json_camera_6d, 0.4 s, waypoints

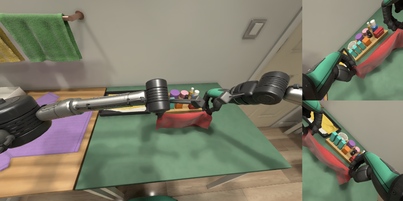R 239 43 468, -2 72 69, -27 -67 69, 0, tips 16 43 122, 23 57 125, 5 54 123, -10 43 56, -22 42 51. L 35 58 458, -2 71 70, -9 70 -71, 0, tips 16 -44 122, 24 -57 125, 6 -54 124, -10 -43 56, -22 -42 51. Base. Head -5 36. Camera 1280, 2 -71 -70
{"right": {"position": [0.239, 0.043, 0.468], "rotation": [-0.964, 0.172, -0.204, -0.267, -0.672, 0.691], "gripper": 0.000, "thumb": [0.016, 0.043, 0.122], "index": [0.023, 0.057, 0.125], "middle": [0.005, 0.054, 0.123], "ring": [-0.010, 0.043, 0.056], "little": [-0.022, 0.042, 0.051]}, "left": {"position": [0.035, 0.058, 0.458], "rotation": [0.996, 0.072, -0.049, -0.086, 0.695, -0.714], "gripper": 0.000, "thumb": [0.016, -0.044, 0.122], "index": [0.024, -0.057, 0.125], "middle": [0.006, -0.054, 0.124], "ring": [-0.010, -0.043, 0.056], "little": [-0.022, -0.042, 0.051]}, "base": [0.000, 0.000, 0.000], "head": [-0.088, 0.629]}

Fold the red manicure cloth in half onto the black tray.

{"right": {"position": [0.241, 0.043, 0.469], "rotation": [-0.964, 0.170, -0.206, -0.267, -0.672, 0.691], "gripper": 0.000, "thumb": [0.019, 0.065, 0.111], "index": [0.021, 0.045, 0.120], "middle": [0.005, 0.046, 0.119], "ring": [-0.010, 0.044, 0.056], "little": [-0.021, 0.041, 0.052]}, "left": {"position": [0.037, 0.059, 0.459], "rotation": [0.996, 0.074, -0.047, -0.086, 0.695, -0.714], "gripper": 0.000, "thumb": [0.019, -0.065, 0.111], "index": [0.021, -0.043, 0.120], "middle": [0.005, -0.044, 0.119], "ring": [-0.010, -0.043, 0.056], "little": [-0.021, -0.042, 0.051]}, "base": [0.002, 0.040, 0.000], "head": [-0.087, 0.628]}
